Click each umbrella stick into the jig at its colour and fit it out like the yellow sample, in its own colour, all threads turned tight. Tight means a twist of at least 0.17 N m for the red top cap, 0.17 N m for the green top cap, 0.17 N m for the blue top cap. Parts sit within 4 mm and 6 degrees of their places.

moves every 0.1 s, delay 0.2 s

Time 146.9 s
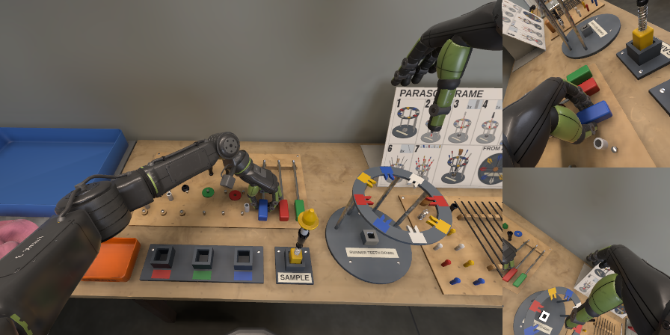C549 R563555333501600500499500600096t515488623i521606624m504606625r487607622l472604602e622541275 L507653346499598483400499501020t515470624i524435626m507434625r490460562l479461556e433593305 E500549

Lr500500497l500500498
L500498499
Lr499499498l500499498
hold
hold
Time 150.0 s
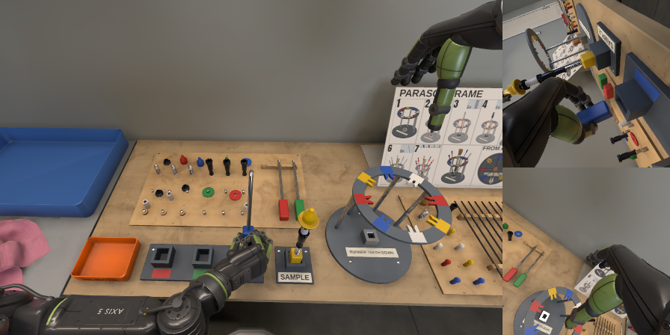C549 R563554333501600500499500600096t515488623i521606624m504606625r487607622l472604602e622541275 L496635312498534594400500498020t515470624i524436625m507434625r490457556l478458551e398613265 E500549

L498506495
L499502498502500501500
hold
hold
L499501502502501496500
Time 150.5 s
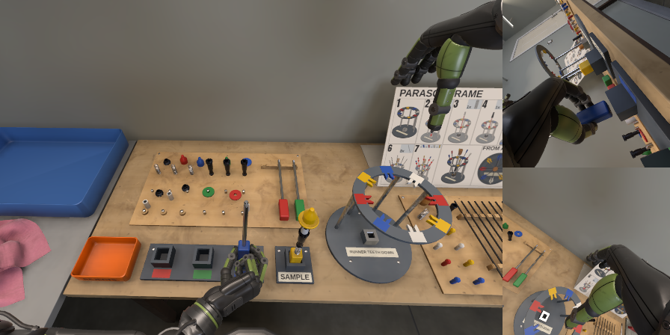C549 R563554333501600500499500600096t515488623i521606624m504606625r487607622l472604602e622541275 L494638306502518598400500502020t515470624i525436625m507434625r490457556l478458551e395614257 E500549

L498503503503502494500
L498506502502502496500
L499507500
L500507499
L500506499
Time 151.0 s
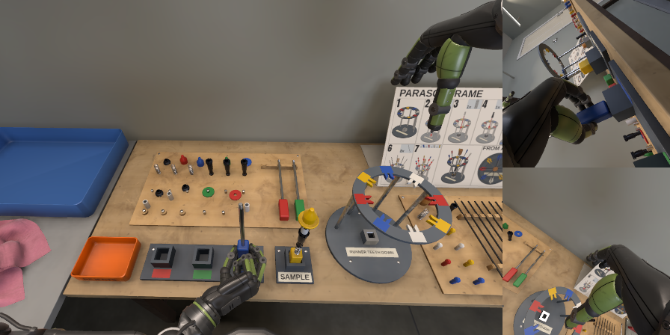C549 R563554333501600500499500600096t515488623i521606624m504606625r487607622l472604602e622541275 L494639307504515599400505504020t515470624i525436625m507434625r490457556l478458551e395614257 E500549

hold
L499501500
hold
hold
hold
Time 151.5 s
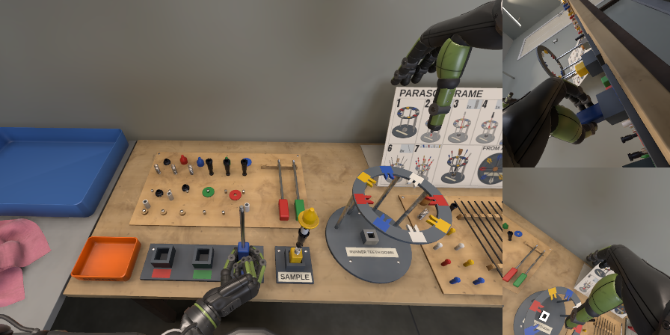C549 R563554333501600500499500600096t515488623i521606624m504606625r487607622l472604602e622541276 L494642307504515599400505504020t515470624i525436625m507434625r490457556l478458551e395614256 E500549

hold
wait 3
L500502500t504478492i497513496m499509496
L500504500t504480493i497512496m499508497
L500505500t504481494i498511497
L499506500t503486496i499508498m500505498
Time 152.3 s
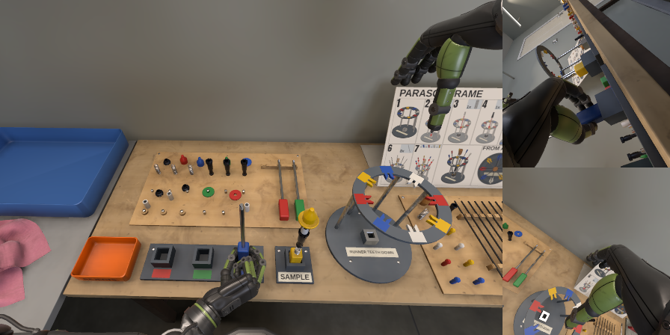C549 R563554333501600500499500600096t515488623i521606624m504606625r487607622l472604602e622541276 L494643307504514599400505504020t515471624i524436625m506434625r490457556l478458551e395614256 E500549

Lt502495499i500503499m500502499
R499499500 L499503500500500500500t501501500i500499500m500499500
L499501500t502503500i500497500m500497500
L499499500t501503500i500497500
L499496499t501502500
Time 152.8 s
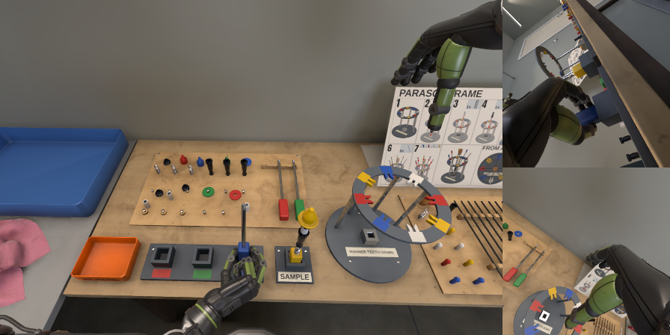C549 R563554333501600500499500600096t515488623i521606624m504606625r487607622l472604602e622541276 L494644307504514599400505504024t513472624i524434625m506433625r490457556l478458551e396615256 E500549

L500493499t500502500m500501500r500501502l500501501
L500486500m500501500r500503503l500501503
L500479502r500502506l500501503
L500476502t501500500r500501504l501502506
L500477501t501495500i500505500m500504500r500500507l501502506e497495507
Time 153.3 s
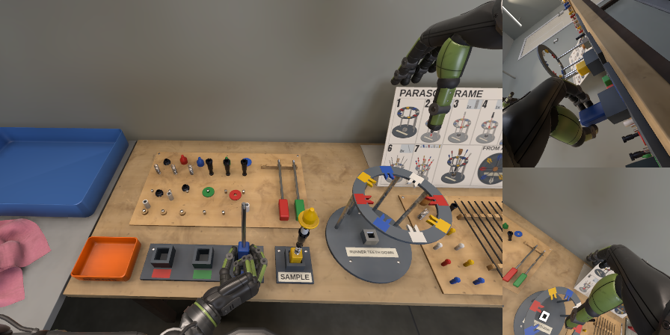C549 R563554333501600500499500600096t515488623i521606624m504606625r487607622l472604602e622541276 L494640307505514599400505504028t514475624i524432625m506432625r490459558l478459553e395614256 E500549

L500486500
Lt500495500i500505500m500504500l500500502
L500500500t500496500i500505500m500504500
L499501500t500496500i500505500m500504500
L499501499t500496500i500506500m500505500
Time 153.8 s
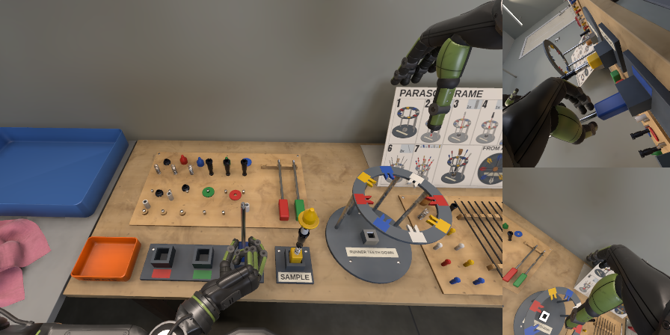C549 R563554333501600500499500600096t515488623i521606624m504606625r487607622l472604602e622541275 L495633308504514599400505504018t515470624i524437626m506436625r490460566l479461560e394612258 E500549

L499502499t500496500i500506500m500505500
L499505499t500496500i500506500m500505500
L499508499t500496500i500506500m500505500
L498512498t500501500i500501499m500505500
L497515498t501495498i500504498m500501499
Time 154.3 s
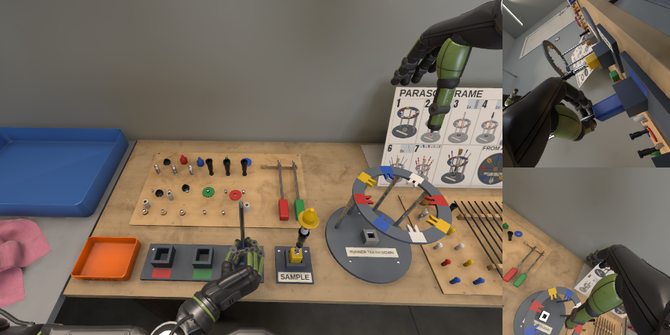C549 R563554333501600500499500600096t515488623i521606624m504606625r487607622l472604602e622541276 L495634308505513599400505504007t515466625i524444626m506443625r490460566l479461560e394613258 E500549

L496518498t502489497i499505498m500503498r500500498l500499498
L496517499t502483495i499508498m500504497r500500497l501500497
L495517499t502485495i499509497m500506497l501499497
Lt503485495i500510496m499508496r500500497l501499497
Lr500500497
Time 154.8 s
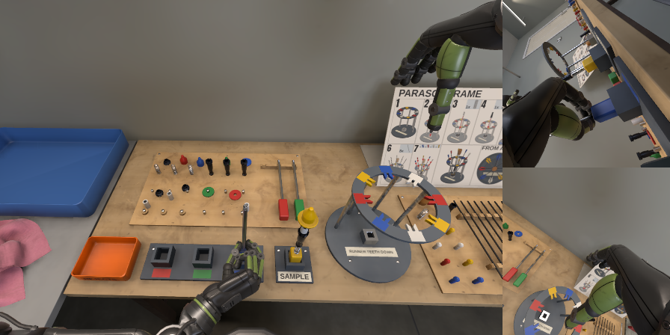C549 R563554333501600500499500600096t515488623i521606624m504606625r487607622l472604602e622541276 L495637308505511599400507505004t513463624i522445626m507443626r490460564l479461557e395614257 E500549

Lr500500497l500500498
Lr500500497l500500498
L493516499
L492516499r500499497l500499498
hold
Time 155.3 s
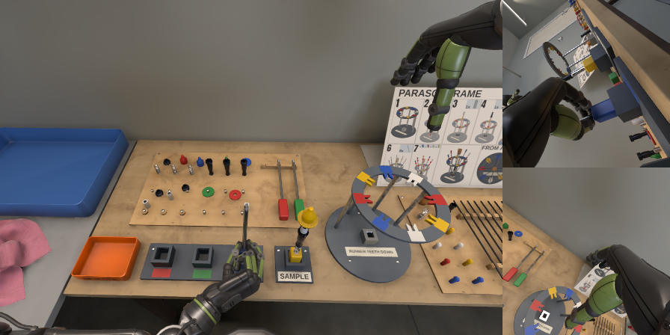C549 R563554333501600500499500600096t515488623i521606624m504606625r487607622l472604602e622541276 L495637308505511599400507505004t513463624i522445626m506443626r490460560l479460554e395614257 E500549

hold
Lr499499498l500499499
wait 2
L494517499
L494518499
L494518499
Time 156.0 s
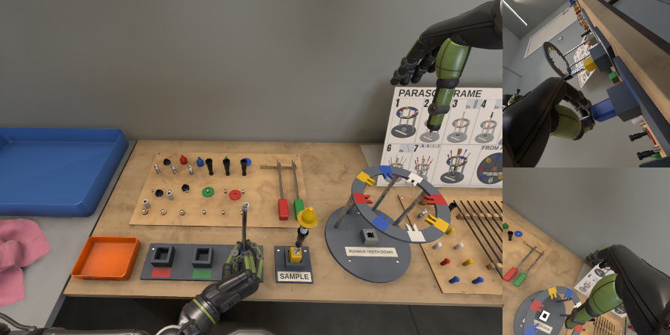C549 R563554333501600500499500600096t515488623i521606624m504606625r487607622l472604602e622541276 L494637308506511599400508505004t513463624i523444626m506443626r490458556l478458551e394613257 E500549

hold
hold
L494518499
L494519499
hold
hold
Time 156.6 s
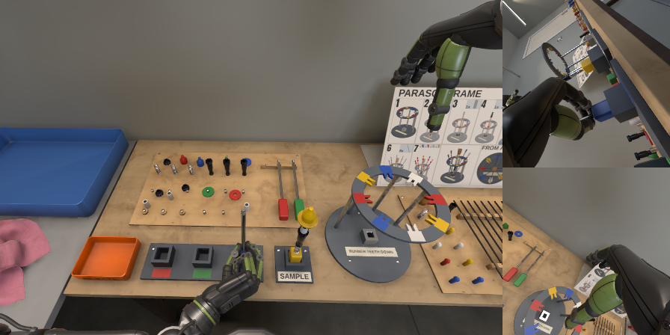C549 R563554333501600500499500600096t515488623i521606624m504606625r487607622l472604602e622541276 L494639308505512599400507504004t515463624i523444626m506444625r490458556l478458551e394614257 E500549

L497506501
L498501501
L499496502
L500493502
L500493502
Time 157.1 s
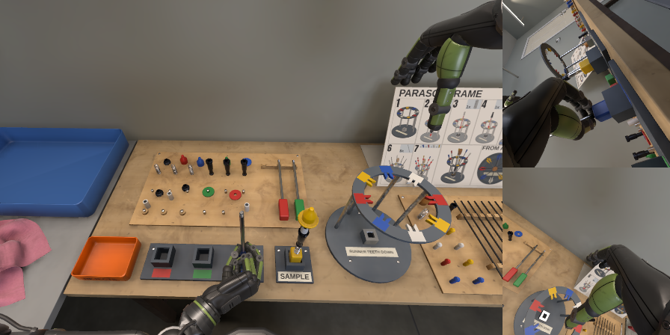C549 R563554333501600500499500600096t515488623i521606624m504606625r487607622l472604602e622541276 L494639308505513599400506504004t515463624i524444626m506444625r490458556l478458551e395614257 E500549

L500494501500499500500t499489497i498507498m500505498r500499500
L500497499500500500500t500498499i499501499m501500500
Lt500504501i500497501m500496502r500501500
Lt500506500i500495500m500494501r500501500
L500500498500499500500t500507500i500493500m499492500
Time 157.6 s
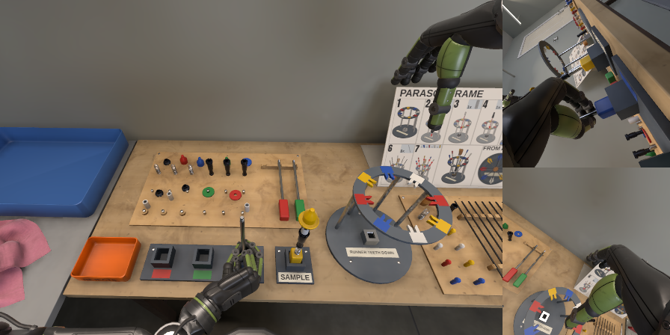C549 R563554333501600500499500600096t515488623i521606624m504606625r487607622l472604602e622541275 L495637308504514599400505503000t516461624i524447626m506447624r490457556l478458551e395614256 E500549

L499500498500500500500t499507500i500492500m500493500r500500503l501502502
L499500499t499503500i500494500r500501504l500501503
Lr500501507l501502506
Ll500501504
Lr500500504l500500503
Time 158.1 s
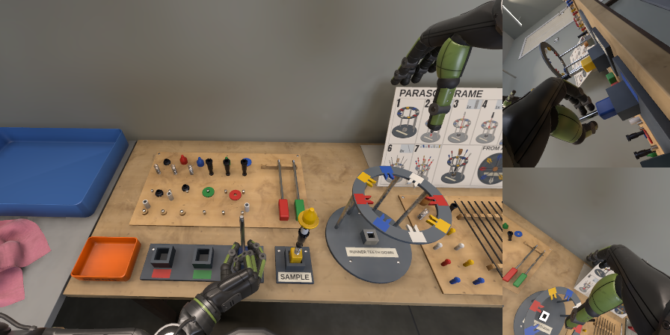C549 R563554333501600500499500600096t515488623i521606624m504606625r487607622l472604602e622541276 L495637308504514599400505504018t516470624i524437626m506437625r490459559l478459553e395614257 E500549

Lr500500502l500500502
L499498497t500506500i499494500m500493500r500500502
L498493487t500507500i499493500
L495489477l501500501e495498492
L486493478499498500500i500498500e490494489
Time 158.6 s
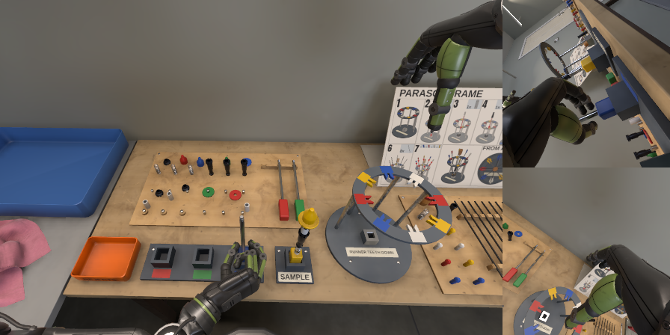C549 R563554333501600500499500600096t515488623i521606624m504606625r487607622l472604602e622541275 L495637308504514599400505504021t515471624i524435626m506435625r490460565l478460559e395614256 E500549

L475501487499495501500e484489487
L465509504496494501500e479481492
L461512521492494500500e477475501
L464510536489494500500
L472507543486495500500
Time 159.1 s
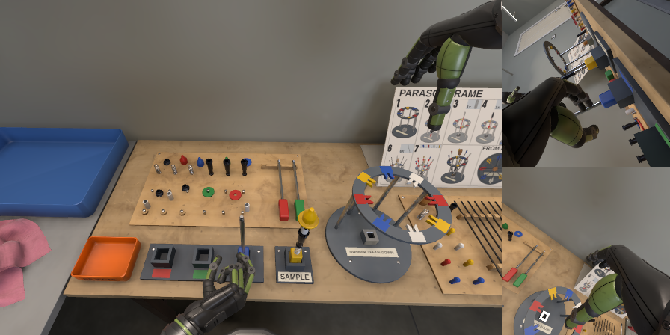C549 R563554333501600500499500600096t515488623i521606624m504606625r487607622l472604602e622541276 L485636301499517599400504498031t515476624i523430626m506430625r490460566l479461559e388609252 E500549

L482503546483496500500
L491498545482497499500
L499495543481498498500e503481537
L505494539481498498500e507480542
L511493534481499498500
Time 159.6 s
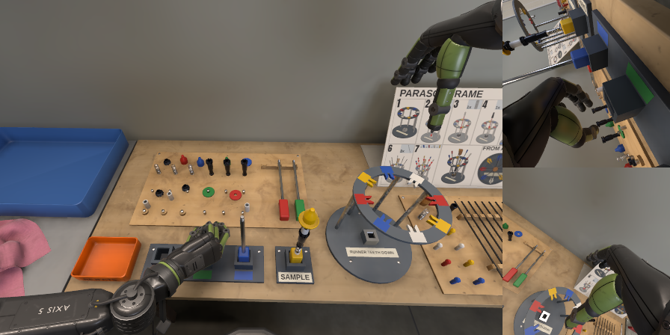C549 R563554333501600500499500600096t515488623i521606624m504606625r487607622l472604602e623541275 L471640323491543590401502489031t515476624i523430626m506430625r490460566l479461559e382597260 E500549

L515493531481500498500
L519492528481500498500
L523493525480501498500
L526493521480501498500
L529493519481501498500
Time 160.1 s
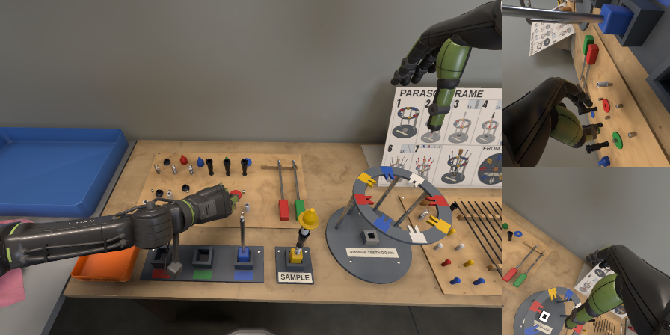C549 R563554333501600500499500600096t515488623i521606624m504606625r487607622l472604602e623541275 L477638341491571570401501486031t515476624i523430626m506430625r490460566l479461559e388586283 E500549

L531495515481502498500
L534496513481502498500
L536497510481502498500
L538499506481502498500
L540500502482503498500
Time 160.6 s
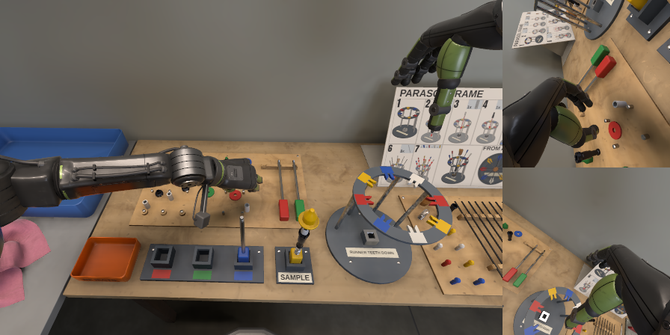C549 R563554333501600500499500600096t515488623i521606624m504606625r487607622l472604602e622541275 L494636351495591542401500488031t515476624i523430626m506430625r490460566l479461559e404573302 E500549

L543502499482503498500
L544505496482503499500
L545507493481504499500
L544510490482504499500
L539513488484504499500
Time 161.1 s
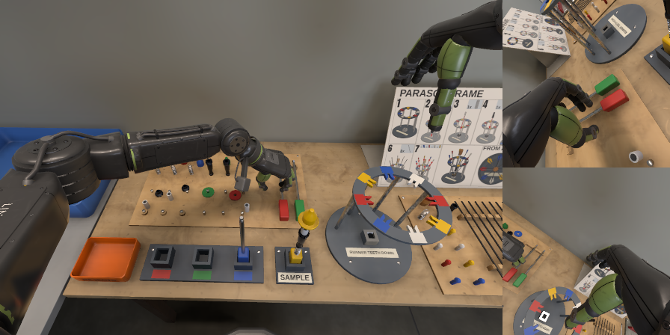C549 R563554333501600500499500600096t515488623i521606624m504606625r487607622l472604602e622541275 L516638352499600509400499494031t515476624i523430626m506430625r490460566l479461559e429574312 E500549

L526514491489503499500
L512514495494502500500
L501508498
L499502499499500500500
hold
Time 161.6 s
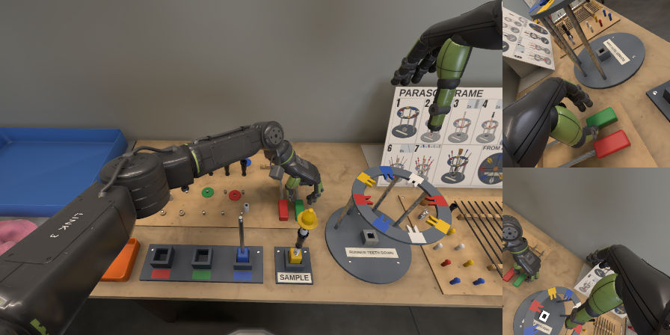C549 R563554333501600500499500600096t515488623i521606624m504606625r487607622l472604602e622541275 L533645347499599484400499501031t515476624i523430626m506430625r490460566l479461559e453582310 E500549

hold
L499504498i500501500
L498509498t500493499i500504499m500503499r500500499l500500499
L498511498t500498500i500502500m500502500r500501500l500501500e504503498
L499511498t500493499i500504499m500504499r500500499l500500499
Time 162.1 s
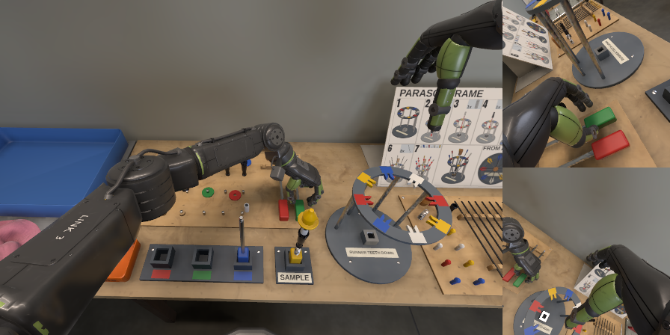C549 R563554333501600500499500600096t515488623i521606624m504606625r487607622l472604602e622541275 L534647346499598483400499501031t515476624i523430626m506430625r490460566l479461559e455583310 E500549

L500507498t500502500i500499500m500499500r500500501l500500501
L501504498t500495499i500502499m500502499r500500499l500500499
L501503499t499502501i500499501m500499501r500500501l500500501
L500503499t500498500i500501500m500501500
Lt501489498i499505499m500505499r500499498l500500498
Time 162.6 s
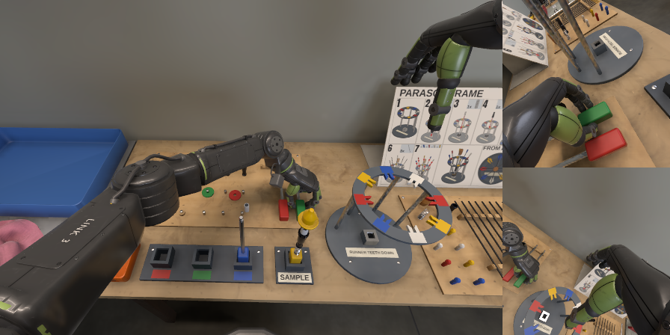C549 R563554333501600500499500600096t515488623i521606624m504606625r487607622l472604602e622541275 L534652346499598483400499501025t515473623i523433625m506432624r490460566l479461559e457585309 E500549

Lt502479493i499511497m500510496r500500497l501500497
Lt502478493i499511497m500510497r500500497
Li499512497m499511497r500500497l501499497
Lr500500497
Lm499510496r500500497l500500498
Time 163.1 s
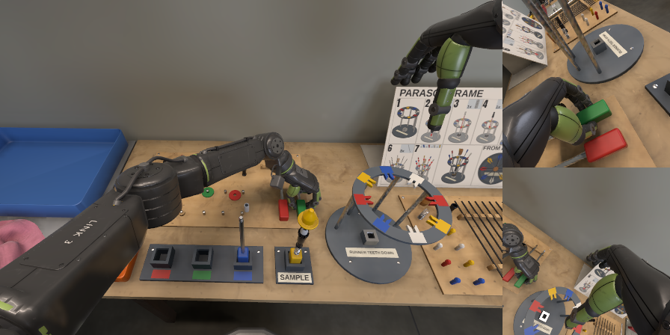C549 R563554333501600500499500600096t515488623i521606624m504606625r487607622l472604602e622541275 L534653346499599483400499501021t516470623i524434625m507434624r490460563l479461557e457585309 E500549

Lr500500497l500500498
hold
Lr500499497l500499498
hold
hold
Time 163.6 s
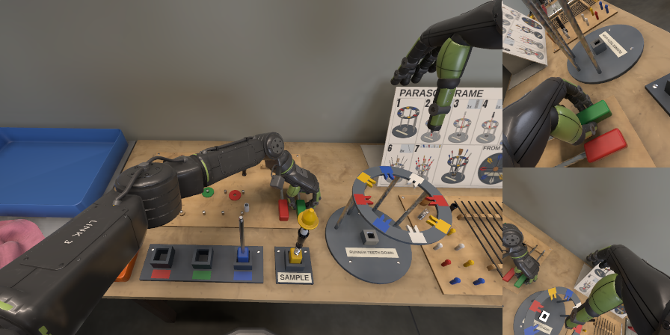C549 R563554333501600500499500600096t515488623i521606624m504606625r487607622l472604602e622541275 L534653346499599483400499501020t515470624i524435625m506435625r490460559l479460553e457585309 E500549

L498499498r499499499l500499499
hold
hold
Lr500498499
hold
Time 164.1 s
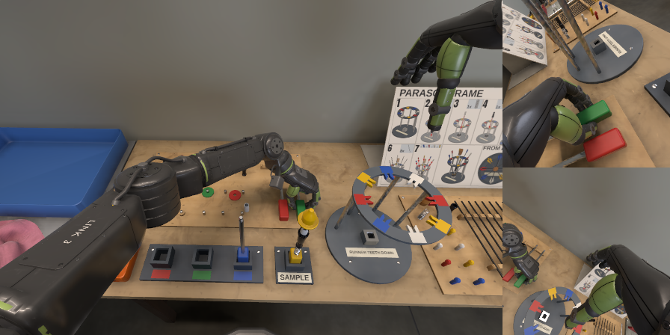C549 R563554333501600500499500600096t515488623i521606624m504606625r487607622l472604602e622541275 L534653346499599483400499501020t515470624i524435625m506435625r490458556l478458551e457585309 E500549

L499492498
L499481498
L499475500504499500500
L497477500509497500500
L493481501513495500500
L488484505515495500500e472480507
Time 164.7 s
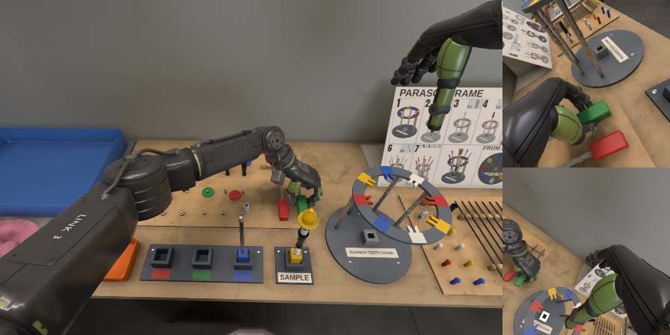C549 R563554333501600500499500600096t515488623i521606624m504606625r487607622l472604602e622541275 L533646346499599487400499500020t515470624i524435625m506435625r490457556l478458551e453582310 E500549

L484486509517496500500
L480488512518496500500
L477491513518497501500
L474492515518498501500
L471494514518498502500
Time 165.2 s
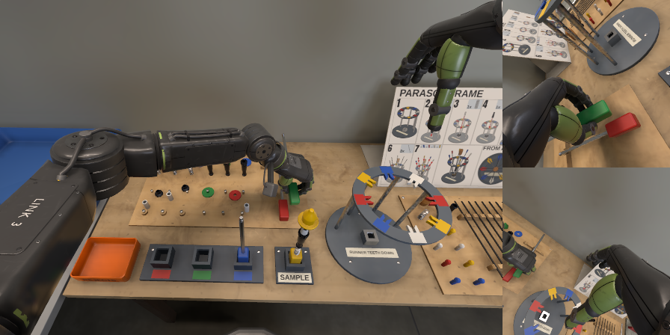C549 R563554333501600500499500600096t515488623i521606624m504606625r487607622l472604602e622541275 L526639352499599517400500491020t515470624i524435625m506435625r490457556l478458551e438572314 E500549

L468495513517499502500
L467496512518500502500
L465498510518500502500
L465498505518500501500
L464499501518501501500
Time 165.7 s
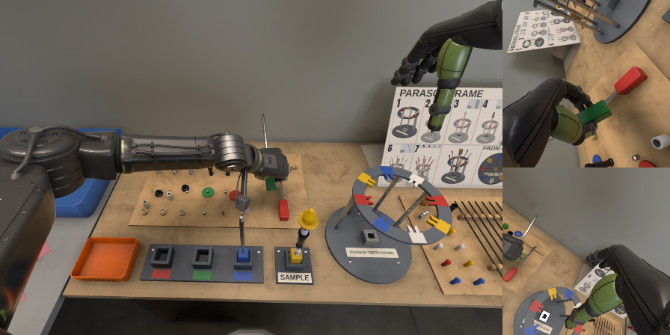C549 R563554333501600500499500600096t515488623i521606624m504606625r487607622l472604602e622541275 L510637360495588548401500489020t515470624i524435625m506435625r490457556l478458551e423569312 E500549

L464499496518502502500
L463500490519502502500
L464500482519502502500e464524467
L466500475518502501500e465523462
L468499468518503501500e466523456
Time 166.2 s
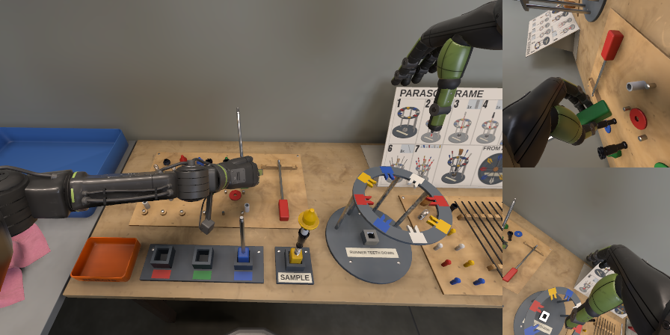C549 R563554333501600500499500600096t515488623i521606624m504606625r487607622l472604602e622541275 L491636359494567574400500492020t515470624i524435625m506435625r490457556l478458551e403579300 E500549

L470500460517503501500e468522451
L474500454516502501500e472518450
L479499452515502501500e476513452
L483499451514502500500e481509454
L486501450512502500500e484506457
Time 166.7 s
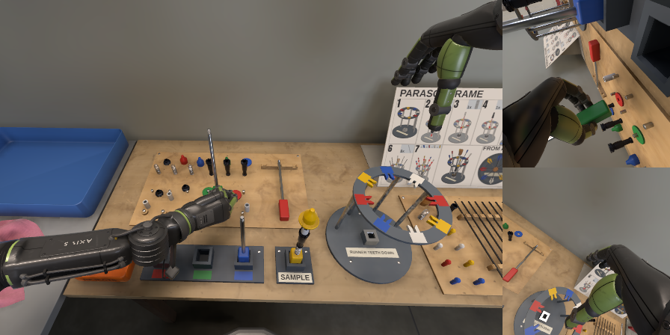C549 R563554333501600500499500600096t515488623i521606624m504606625r487607622l472604602e623541275 L476635340497542591400500497020t515470624i524435625m506435625r490457556l478458551e386591276 E500549

L490501449511502501500e487503462
L492502449511502501500t501479493e491502467
L495504457510502500500e495502475
L497507469508501500500e499504484
L499507483505501500500
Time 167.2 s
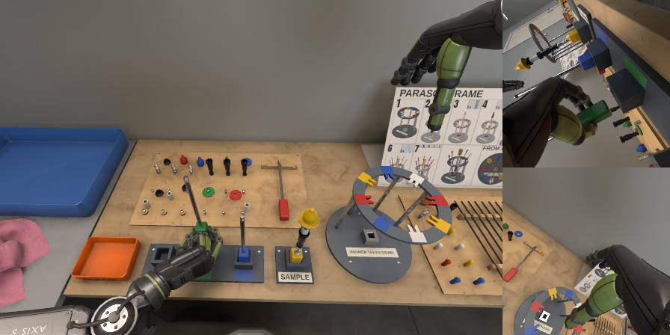C549 R563554333501600500499500600096t515488623i521606624m504606625r487607622l472604602e623541276 L470636313501523597400500501020t515470624i524435625m506435625r490457556l478458551e377593254 E500549

L500504493
L500500499
hold
hold
hold
hold
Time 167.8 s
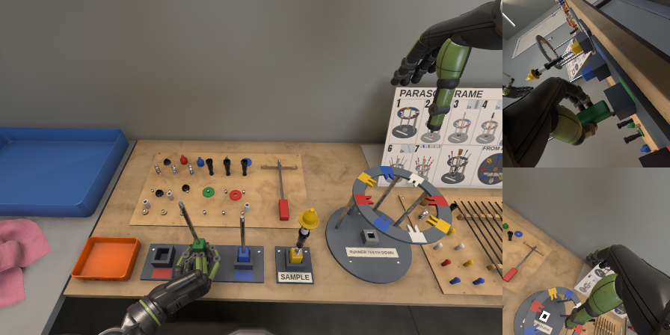C549 R563554333501600500499500600096t515488623i521606624m504606625r487607622l472604602e623541276 L469638307502517599400500502020t515470624i524435625m506435625r490457556l478458551e377595249 E500549

L501499500
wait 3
L498501499500503501500
L497503498500505502500
L497506498499504501500
L499507499
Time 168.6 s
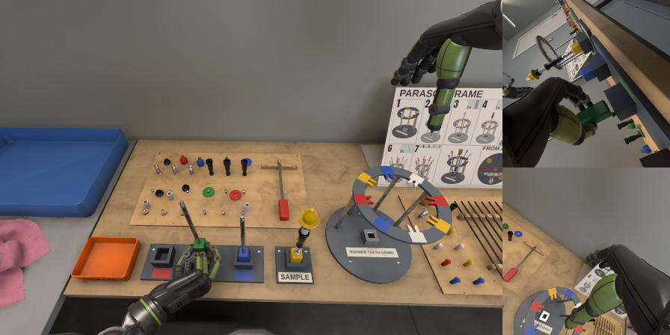C549 R563554333501600500499500600096t515488623i521606624m504606625r487607622l472604602e623541275 L469638307504517598400499504020t515470624i524435625m506435625r490457556l478458551e377594250 E500549

L500507499
L500506499
hold
hold
hold
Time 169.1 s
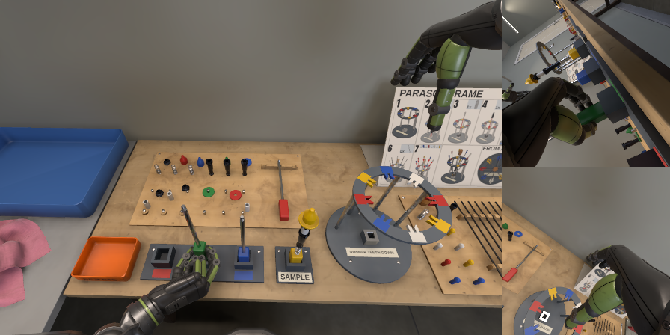C549 R563554333501600500499500600096t515488623i521606624m504606625r487607622l472604602e623541276 L469642307507518598400499507020t515470624i524435625m506435625r490457556l478458551e377594250 E500549

L500502499t501482494i498510497m500509497
L500505499t500484495i498509497m500508497
L499506499t500485496i499508498m500507498
L499506500t501489497i500506498m500505498
L499504500t501496499i500502499m500502499
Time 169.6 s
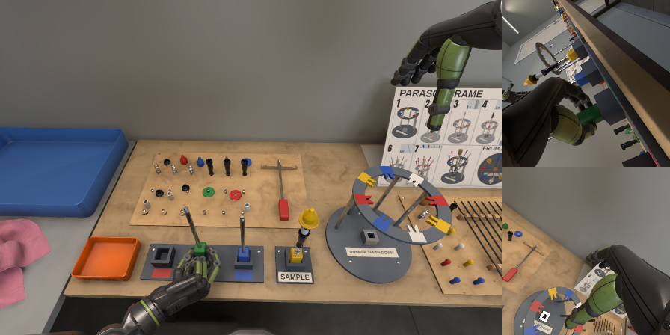C549 R563554333501600500499500600096t515488623i521606624m504606625r487607622l472604602e623541276 L469643307507517598400499507021t513470624i523435625m506434625r490457556l478458551e377595250 E500549

L499502500t502501500i500499500m500499500
L499500500t503503500i500498500m500498500
L499498500t502502500i500498500
L500496500
L500494500
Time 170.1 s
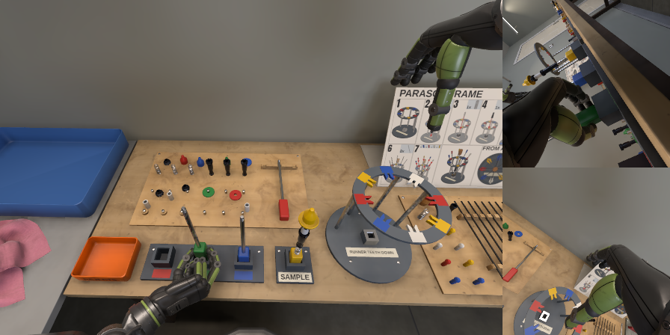C549 R563554333501600500499500600096t515488623i521606624m504606625r487607622l472604602e623541275 L469644307507518598400499507025t514473624i523432625m506432625r490457556l478458551e377595250 E500549

L501486500t500501500i500501500r500501502l500501501
L501478501r500502503l501502502
L501475502i501500500r500502503l501502503
L501477502t501497500i501503500m501504500r500502509l501501508
L501486501t501497500
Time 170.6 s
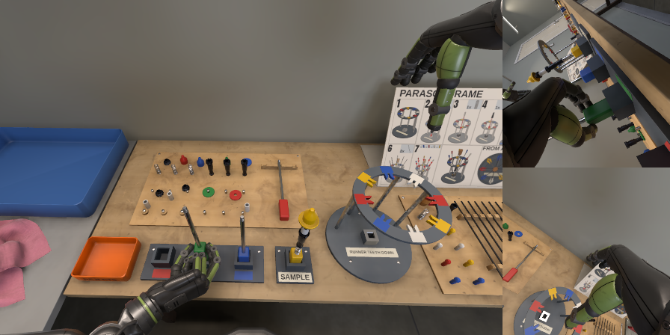C549 R563554333501600500499500600096t515488623i521606624m504606625r487607622l472604602e623541276 L469637307507518598400499507027t514474624i523432625m506432625r490458558l478460553e376593249 E500549

Lt501497500i500504500m500504500
Lt500498501i500504500m500505500r500500501l500500501
L500500500t500498501i500504500
L500501500t500497500i500504500m500505500
L500502499t500495500i500504500m500505500
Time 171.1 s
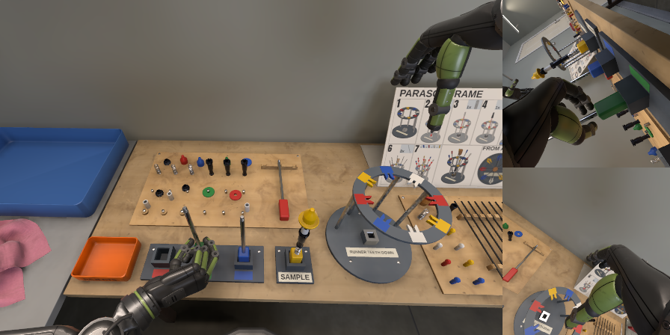C549 R563554333501600500499500600096t515488623i521606624m504606625r487607622l472604602e623541275 L470633308507518598400499507018t515470624i524437625m506438625r490460566l479461560e375590249 E500549

L499505498t500495500i500504500m500505500
L498509498t500496500i500504500m500505500
L498512498t500495500i500504500m500505500
L497515498t501500500i500505500m500505500
L497515498t500498499i500501499m500501499
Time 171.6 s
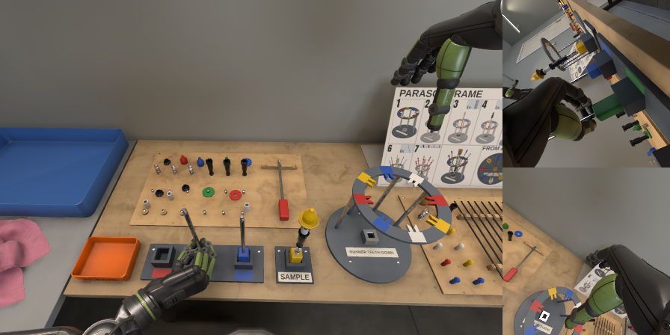C549 R563554333501600500499500600096t515488623i521606624m504606625r487607622l472604602e622541276 L469635308507517598400499507007t515466625i524442626m507445625r490460566l479461560e375591249 E500549

L495517498t501492498i500503499m499503498r500500499l500500499
L495516498t502486496i500505498m499505497r500500497l501500497
Lt502485495i500508497m499507496
Lr500500497l501499497
Lm500508496r500500497
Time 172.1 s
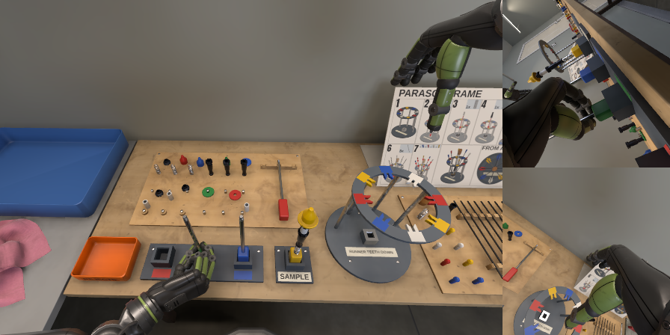C549 R563554333501600500499500600096t515488623i521606624m504606625r487607622l472604602e622541276 L469639308507516598400500508005t515464624i523442626m506446626r490460564l479461558e376593249 E500549

Lr500500497l500500498
L497502499i499509497r500500497l500500498
L498498499
L499495500r500499497l500499498
L500492500
L501492500501499501500t499487495i499511496l500499498
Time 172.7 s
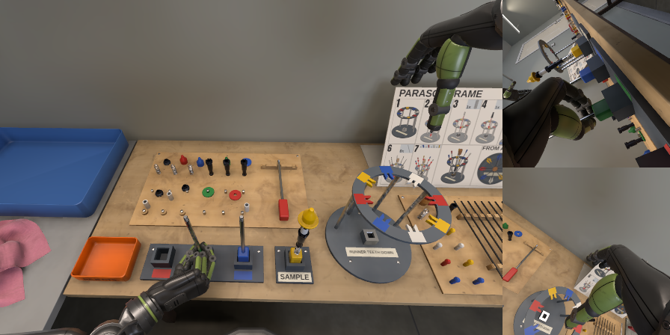C549 R563554333501600500499500600096t515488623i521606624m504606625r487607622l472604602e622541276 L469639307507518598400499508004t516463624i523442626m507446625r490460559l479460554e376593249 E500549

Lt499492497i499505498m499505497
L501497497t499498500i500501500m500501500l500500501
Lt500502501i499498501m500497501r500500501
Lt500504500i500496500m501495500
Lt500506500i500494500m500493500
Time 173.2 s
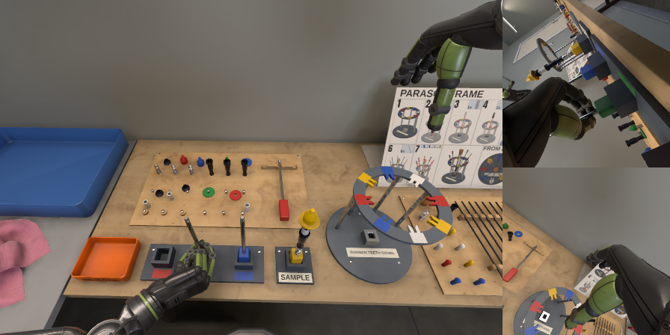C549 R563554333501600500499500600096t515488623i521606624m504606625r487607622l472604602e623541275 L470637308506518598400498507000t517461624i523445625m507449625r490459557l478459552e376593249 E500549

Lt499507500m500490500r500500503l500500502
L500499499500501500500i500496500r500500504l500500503
Lt499502500m499496500l501502505
Ll501502503
Li501499500r500500502l501501503
